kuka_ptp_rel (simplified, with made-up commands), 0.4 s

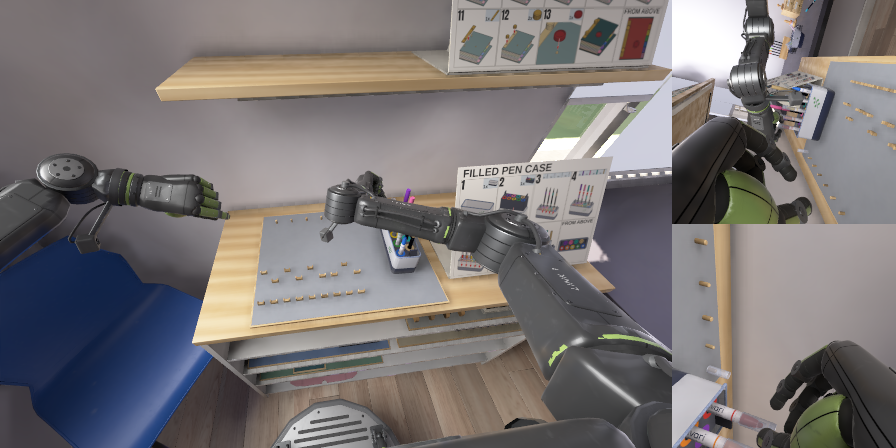R joints 69 24 -80 94 6 -104 24, 585 -201 160, 17 -84 -52, 98 20 -1, 8, tips 19 26 125, 21 58 123, 5 41 110, -9 34 64, -20 35 59. L joints 70 60 -64 90 133 -62 -104, 516 197 223, 46 -43 -78, 38 89 -26, 5, tips 22 -31 124, 21 -64 125, 5 -37 69, -9 -34 64, -20 -36 59. Torso joints 395. Base. Camera 104 -8 585, 69 -9 -72, -13 -99 0

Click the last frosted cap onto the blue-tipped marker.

R: PTP_REL {A1 -1.20, A2 -10.83, A3 -0.02, A4 -32.02, A5 -2.33, A6 12.50, A7 3.40}
R: GRIP(8.0)
R: SET_index({index_x 0.0, index_y 2.7, index_z 1.8})
L: PTP_REL {A1 -0.11, A2 0.07, A3 0.01, A4 0.08, A5 0.03, A6 0.07, A7 -0.10}
L: GRIP(4.4)
